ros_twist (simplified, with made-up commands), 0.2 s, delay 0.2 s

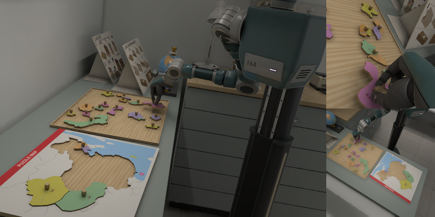R -22 -596 62, 0 -1 -100, -8 -100 1, 1, tips 15 34 124, 16 57 126, 7 44 69, -10 40 60, -21 39 54. Base. Camera 959 545 564, -64 -70 -33, -76 63 14

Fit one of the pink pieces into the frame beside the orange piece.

twist: {linear: {x: 0.191, y: 0.062, z: 0.005}, angular: {x: 0.03, y: 0.02, z: 0.40}}
gripper: {position: 0.001}
thumb: {thumb_x: 0.000, thumb_y: 0.000, thumb_z: 0.000}
index: {index_x: 0.000, index_y: 0.000, index_z: 0.000}
middle: {middle_x: 0.000, middle_y: 0.001, middle_z: -0.012}
ring: {ring_x: -0.005, ring_y: 0.004, ring_z: -0.002}
little: {little_x: 0.000, little_y: 0.000, little_z: 0.000}
cmd_vel: {linear: {x: 0.000, y: 0.000}, angular: {z: 0.00}}
